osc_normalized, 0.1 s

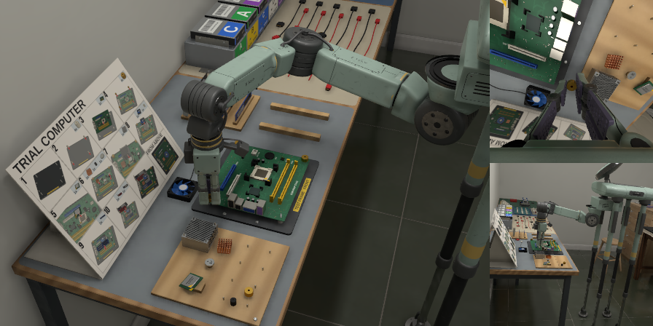R 677 278 77, 0 0 -100, -35 94 0, 15. Base. Camera 302 1089 936, 26 -71 -65, -94 -33 -1

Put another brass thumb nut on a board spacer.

[0.036, -0.061, -0.022, -0.004, -0.001, 0.235, 1.00, 0.000, 0.000, 0.000]
